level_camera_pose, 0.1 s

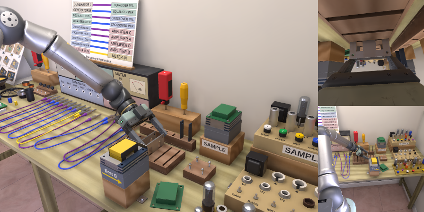R -31 469 766, 62 61 -48, 61 0 79, 95. Camera 539, -1 41 91, 100 3 0
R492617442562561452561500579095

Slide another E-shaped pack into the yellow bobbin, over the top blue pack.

R492611441562563453561500579085
